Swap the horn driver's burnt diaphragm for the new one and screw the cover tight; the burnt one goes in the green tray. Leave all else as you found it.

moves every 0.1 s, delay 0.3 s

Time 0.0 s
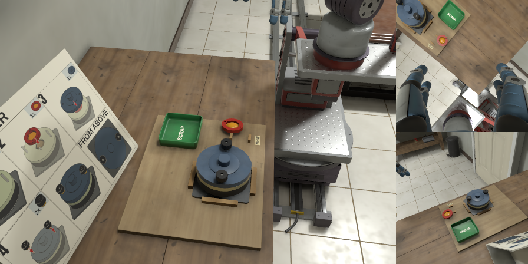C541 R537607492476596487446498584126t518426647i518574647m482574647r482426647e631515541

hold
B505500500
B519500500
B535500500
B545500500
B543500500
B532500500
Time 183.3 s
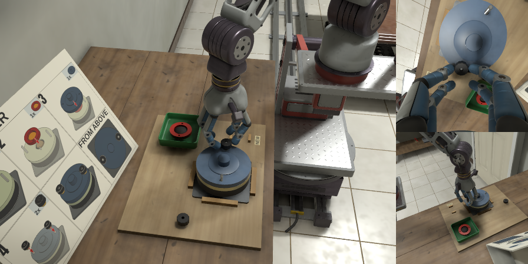C541 R512654423500600500404500472026t519479647i518521646m482521647r482479647e565531471

R500500499t500507497i500489496m500491496r500510496
Rt500521491i500471486m500474487r500527486
Rt500532482i500457472m500462474r500539473
R500500500500502500500t500534480i500455469m500466475r500534474
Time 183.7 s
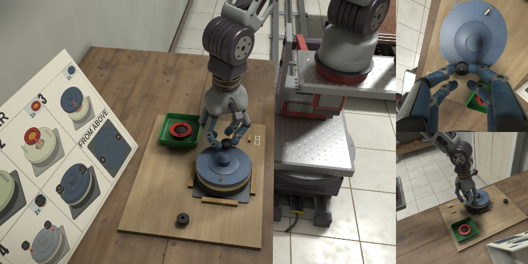C541 R512654423500600500404500472022t519481647i518519647m482516647r482484647e565531471

R501500500500508500500i500455470m500468478r500532477
R502499500500516500500t500532482i500456471m500469479r500531478
R505499500500531500500
R507499499500545500500
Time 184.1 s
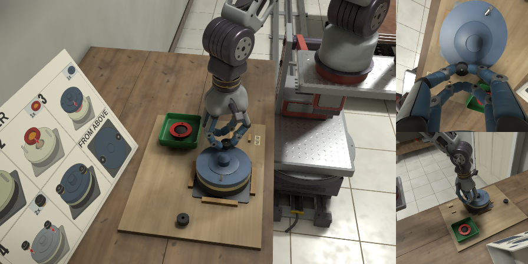C541 R512654423500600500404500473017t518483646i518517646m482505641r482496641e565532471

R508499498501552500500t501531483i500457472m500470480r500530479
R507499497501553500500
R507499496500553500500
R506499495500552500500i500457473m500471480r500529480
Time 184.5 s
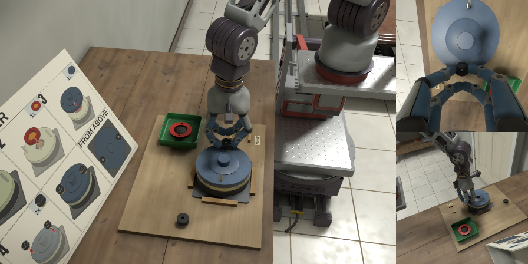C541 R514654423500600500401500513017t518484646i518517646m482505641r482496642e566531471

R505499495500541500500t501530484m500471481
R503500497500527500500i499458473
R502500499500514500500i499457473
Rt500527486i499459475m500473482r500527482
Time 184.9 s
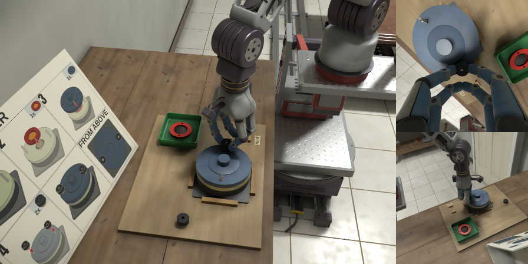C541 R516654421500600500435500576018t517484646i518517646m482505642r482496642e567531471

Rt500525487i499461477m500474484r500526484
Rt500524488i499462478m500475485r500525485
R503500502500501500500t500523489i499464479m500477486r500523486
R503500501500508500500t501522489i499464480m500478487
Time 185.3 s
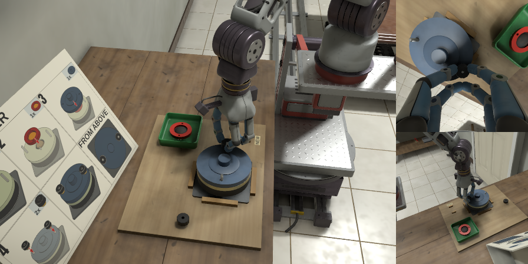C541 R516654420500600500456500590015t518486645i518517646m482505642r482496642e567531470

R504500500501515499500t501521490i499465481m500479488r500522487
R504500499501518499500i499466481r500521487
R504500499501516499500t500520490i499467482m500480488r500520488
R504500500500511500500t500520491i499467483m500480489
Ri499467483m500481489
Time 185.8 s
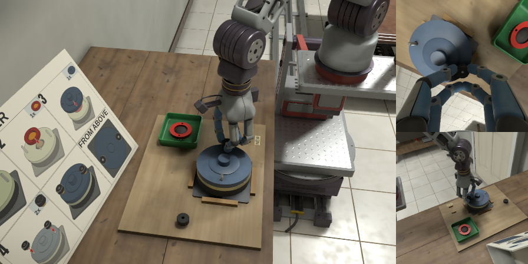C541 R516654419500600500465500594016t518485646i518517646m482505642r482496642e568531470

Ri499468483r500519489
Rt501519491i499468483
Rt500514494i499475489m500486493r500514493
Rt500505498i500491497m500495498r500505498
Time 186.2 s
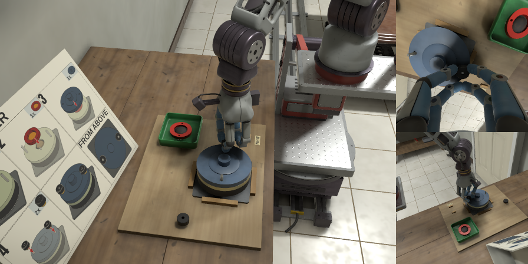C541 R516654419499600499480501598015t518485646i518517646m482506642r482496642e567531470

Rt499499500i500501500m500500501r500501500
R506500501501500499500t499499500m500501500r500500499
Rt499499500i500500499r500500499
R502500501i500498499m500500499r500499499
Rt500497500i500500499m500502500r500498500
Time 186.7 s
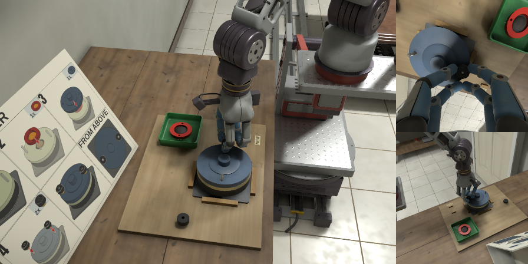C541 R517654419499600499480500598020t519484646i518520647m482507643r482494643e568531470

Rt500493500i500504500m500510502r500490502
R500499500t500491500m500512503r500487503
R500494500t500495500m500512503r500487503
R499488499500498500500t500499500i500501500r500491502
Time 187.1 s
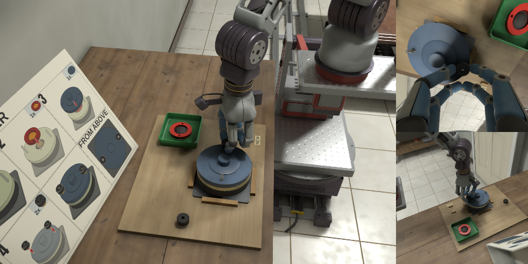C541 R518654419500600500480500598023t518482646i518521647m482509643r482492643e568531470

R496483495500490500500i500499500m500505501
R493483490500479500500
R488488483500464500500
R484496478500453500500
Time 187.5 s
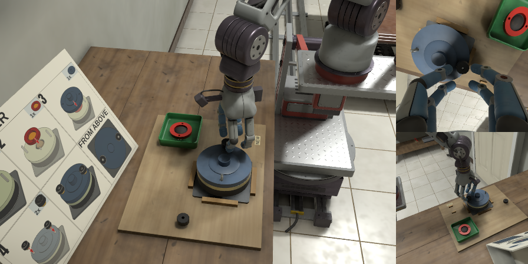C541 R517650419500600500478500598033t518476646i518524647m482521646r482479646e569530471

R482502475500447499500r500499500
R482502474499445499500
R482502474499445500500
R482501474499445500500
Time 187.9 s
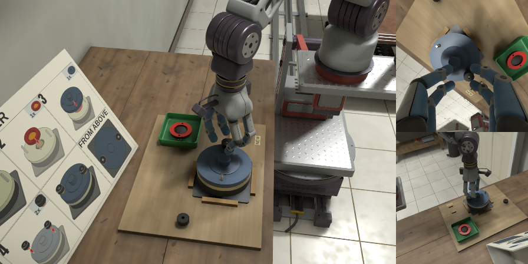C541 R512646412500600500431500573031t518476646i518523647m482523646r482477646e567532468

R482501475499445500500
R482501475499445500500
R482501475499445500500
R482502474500445500500
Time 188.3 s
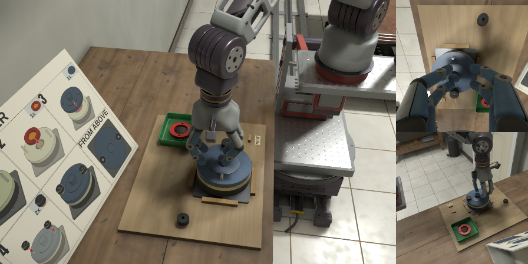C541 R504647401500600500400500503031t518476646i518523647m482523646r482477646e562539461

R482502475499445500500
R482502475499445500500
R482501475499445500500
R482502474499445500500
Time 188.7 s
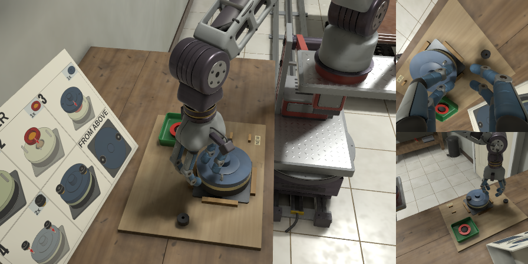C541 R497647391500600500427501432031t518476646i518523647m482523646r482477646e556547454

R482503474499446500500
R483508476499448501500
R487520481500459501500
R492530488500473500500
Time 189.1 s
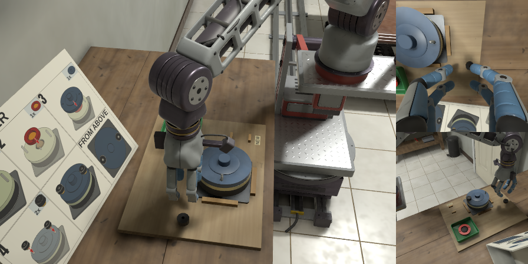C541 R489648381501600500496500400031t518476646i518523647m482523646r482477646e551558448

R496530494500487500500
R499520498
R500510500
R500503500499500500500
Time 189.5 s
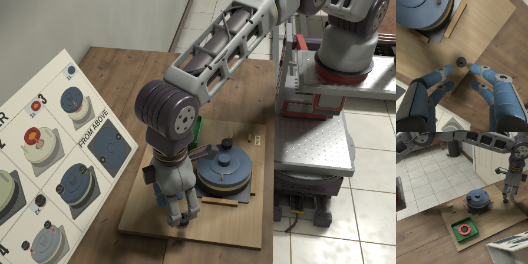C541 R484657374501600501546500411031t518476646i518523647m482523646r482477646e546572441

hold
R500500500500500500500
hold
R500501500t500498500i500502500m500503500r500498500
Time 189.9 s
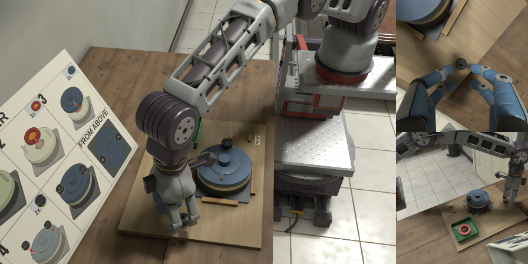C541 R484660373500600500547500412031t518476646i518523647m482523646r482477646e545574440

R500504501
R500508501i500502500
R500512502
R500513501
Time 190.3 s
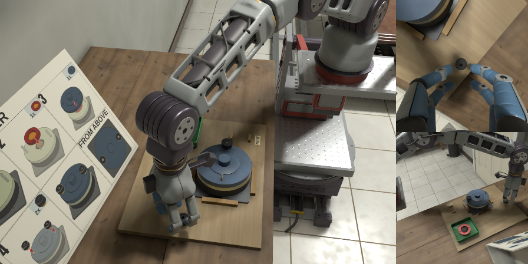C541 R484661373500600500547500412033t518475646i518524647m482524646r482476646e545574440

R500512501
R500510500
hold
hold
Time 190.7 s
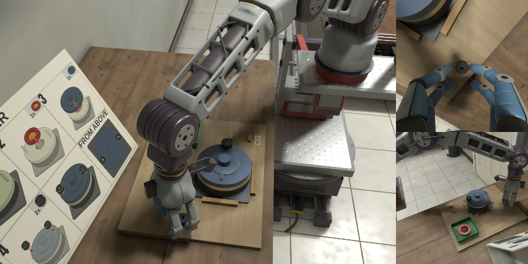C541 R484665374500600500547500412035t518474646i518525647m482526647r482475646e545575440

hold
hold
Rt500501500i500498500m500498500r500501500
Rt500504500i500495500m500495500r500504500
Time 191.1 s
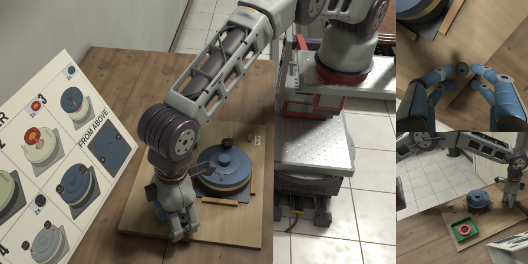C541 R484667374500600500547500412035t518474646i518525647m482526647r482475646e544576440

Rt500508500i500495500m500492500r500508500
R500500499t500509500i500495500m500495500r500506500
Rt500504500i500495500m500495500r500504500
Ri500498500m500495500r500504500
Rt500503499i500493498m500494499r500505499
Rt500508497i500487495m500489496r500511496
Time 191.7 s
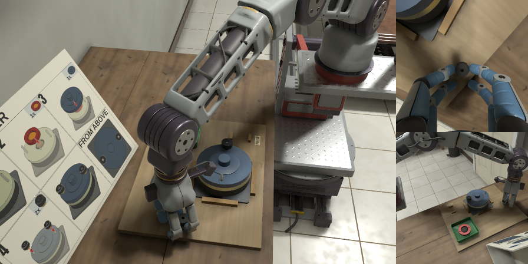C541 R484667374500600500547500412023t518482646i518521647m482519647r482481646e544576440

Rt500512496i500483493m500486494r500514494
Rm500489495
Rt500513495i500483494m500493497r500508497
Rr500505498
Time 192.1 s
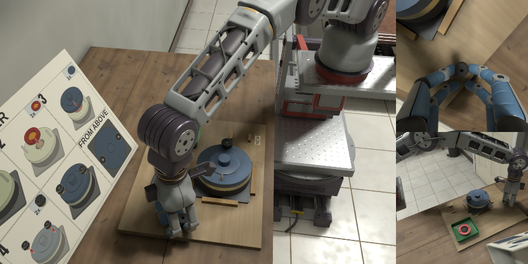C541 R484667374500600500547500412020t518482646i518518646m482511644r482489644e544576440

R500495500
R500488500t500512496
R500475500
R501466500500499500500
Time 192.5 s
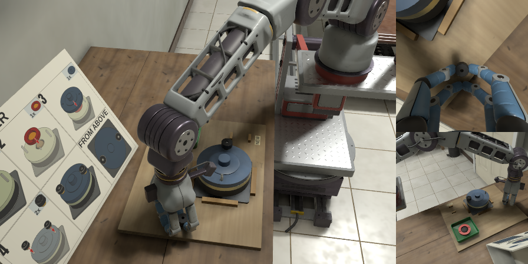C541 R484667374500600500547500412019t518483646i518518646m482506642r482494642e544576440

R503455501500494500500
R508452504500485500500
R518464509500469500500
R527482513500454500500
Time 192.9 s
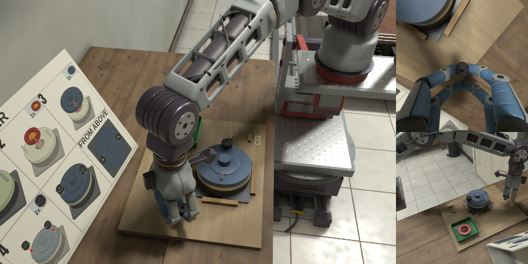C541 R484656374500600500548500412019t518483646i518518646m482506642r482494642e546572441

R532495515500446499500
R532499516500445499500
R532501516500444500500
R533500516500444500500
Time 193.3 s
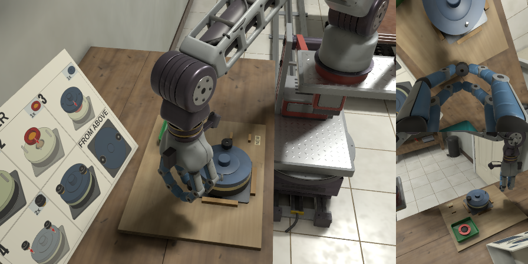C541 R493644378500600500584500446019t518483646i518518646m482506642r482494642e552560445

R531500515500447500500
R528500514500452500500
R521500510500464500500
R514500506500476500500
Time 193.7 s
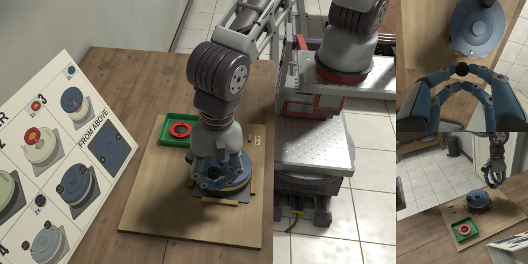C541 R506644384500600500598500521019t518483646i518518646m482506642r482494642e560548451

R506501503501488499500
hold
hold
hold
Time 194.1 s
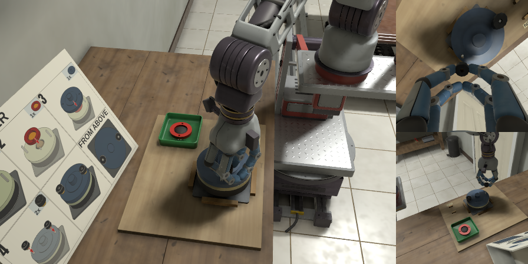C541 R514644388500600500578501563019t518483646i518518646m482506642r482494642e565541454

R497503503
R495506506
R494509507
R495509507
R496509505
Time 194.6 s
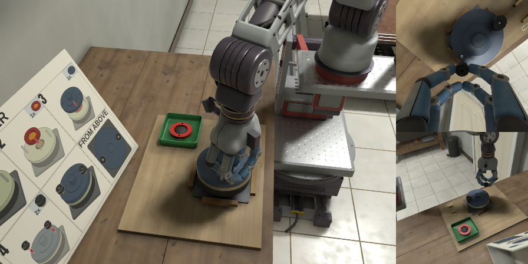C541 R514645388500600500577499564019t518483646i518518646m482506642r482494642e565542454

R498508502
R500508500
R501508500
R500508500
